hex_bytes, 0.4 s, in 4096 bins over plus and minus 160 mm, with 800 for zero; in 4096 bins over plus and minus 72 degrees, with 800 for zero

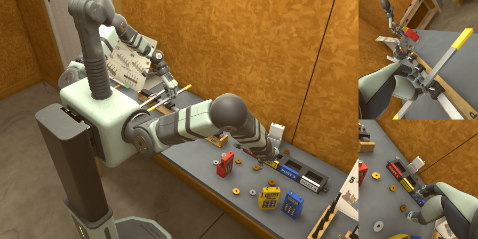R 301 893 790, 0 100 1, 67 -1 74, 33, tips 13 17 104, 20 62 105, 5 62 105, -8 34 55. L -61 920 1255, 1 100 0, -69 1 72, 9, tips 13 -28 104, 20 -51 105, 5 -50 105, -8 -36 46. Base. Camera 1031, -1 65 76, 100 2 0

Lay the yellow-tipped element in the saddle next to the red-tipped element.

8008008008008008009838008008008008008008008008008008008007FB8148B880F7F0800FFF800800800800800800800800800800800800800800800
